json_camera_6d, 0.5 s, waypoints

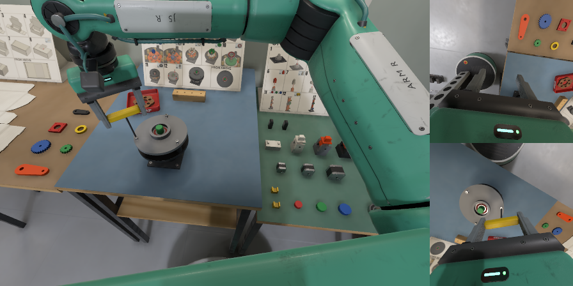R -206 -63 435, 0 63 78, -86 40 -32, 71. L -439 -4 327, 0 64 77, 13 -76 63, 70. Base. Camera 486, 0 -64 -77
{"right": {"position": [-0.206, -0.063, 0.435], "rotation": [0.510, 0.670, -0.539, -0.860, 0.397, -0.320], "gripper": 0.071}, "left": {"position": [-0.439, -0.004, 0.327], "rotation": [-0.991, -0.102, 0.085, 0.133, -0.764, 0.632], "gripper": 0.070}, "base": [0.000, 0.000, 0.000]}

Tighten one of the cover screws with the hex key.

{"right": {"position": [-0.204, -0.058, 0.441], "rotation": [0.957, 0.227, -0.179, -0.290, 0.744, -0.602], "gripper": 0.061}, "left": {"position": [-0.439, -0.004, 0.327], "rotation": [-0.991, -0.102, 0.085, 0.133, -0.764, 0.632], "gripper": 0.070}, "base": [0.000, 0.000, 0.000]}
